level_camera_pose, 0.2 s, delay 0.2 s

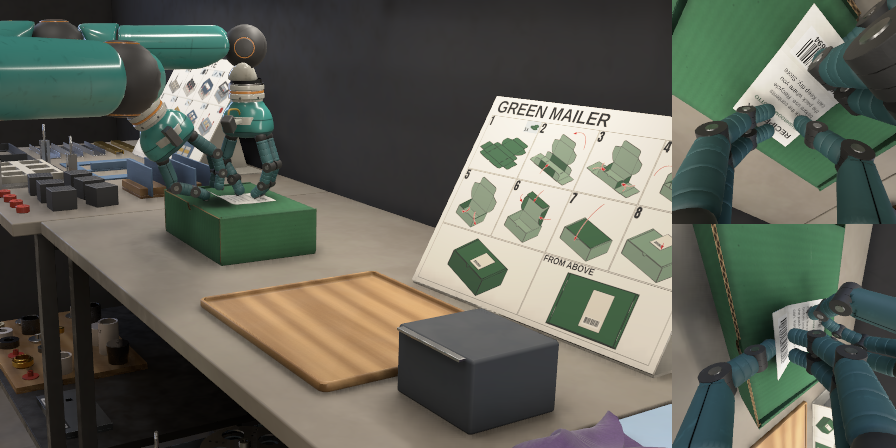R -206 284 1475, 54 78 30, 68 -62 38, 9, tips 0 -14 146, 12 12 146, -12 12 146. L -144 293 1518, 2 100 1, -93 1 38, 18, tips 0 19 146, 12 -17 147, -12 -17 147. Base. Camera 385, 0 23 97, 100 -1 0
R448571619554578530568438538009t500500500i500500500m500500500 L464573630502600501407501538018t500500500i500500500m500500500 B500500500

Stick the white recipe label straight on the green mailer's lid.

R447571618554579530569439539013t500498499i500502500m500502501 L464576630502600500407502538020t500501501m500500499
